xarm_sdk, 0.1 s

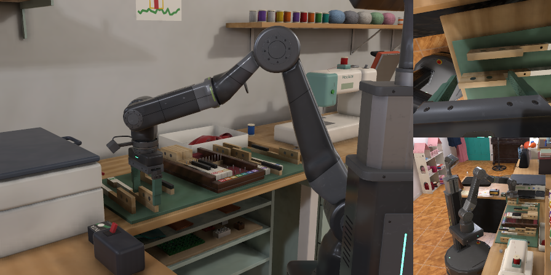R 184 510 48, 0 1 -100, 81 58 0, 103. Base. Camera -905 351 469, 97 0 -24, 0 -100 0
arm.set_servo_cartesian([184.1, 510.2, 48.2, 179.9, -0.3, 125.6])
arm.set_gripper_position(797)
base.move(0.0, 0.0, 0.0)

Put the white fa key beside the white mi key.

arm.set_servo_cartesian([183.8, 509.9, 47.3, 179.9, -0.3, 125.6])
arm.set_gripper_position(589)
base.move(-0.1, -0.2, 0.0)
